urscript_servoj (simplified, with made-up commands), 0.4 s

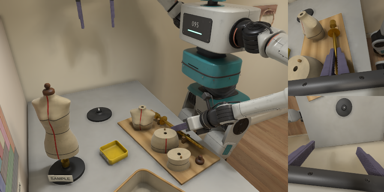R joints 140 24 -132 65 -48 100 131, 511 -259 412, -4 -10 -99, 96 -27 -1, 128. L joints 64 82 -113 127 -70 10 -79, 319 164 37, 28 -72 -63, -96 -20 -21, 8. Torso joints 367. Base. Camera 748 808 604, -36 -81 -47, -91 41 -1
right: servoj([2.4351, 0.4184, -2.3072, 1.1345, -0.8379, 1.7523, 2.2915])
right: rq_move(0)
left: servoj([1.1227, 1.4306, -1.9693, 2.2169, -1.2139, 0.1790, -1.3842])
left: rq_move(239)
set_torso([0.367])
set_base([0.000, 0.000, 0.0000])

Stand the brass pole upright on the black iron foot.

right: servoj([2.4161, 0.3864, -2.2917, 1.0878, -0.8367, 1.7646, 2.2557])
left: servoj([1.1618, 1.4576, -1.9759, 2.2525, -1.2914, 0.2027, -1.2890])
left: rq_move(255)
set_base([0.000, 0.000, -0.0001])
